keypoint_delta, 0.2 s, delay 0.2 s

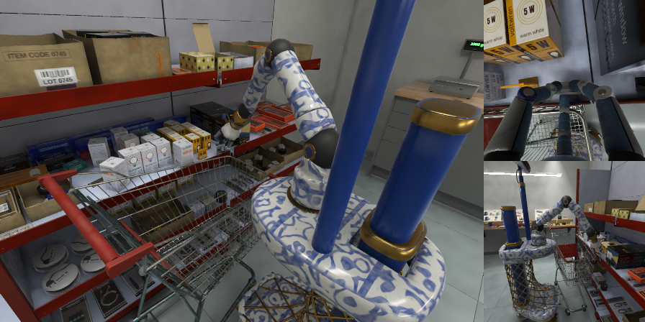R -80 566 1119, -46 84 28, 89 44 15, 14, tips 0 -13 147, 14 8 147, -13 7 147. Base. Camera 1413, 2 50 86, 100 -5 0

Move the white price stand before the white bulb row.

R502500498506504500493497498t500502500i492496500m501499500 B500500500
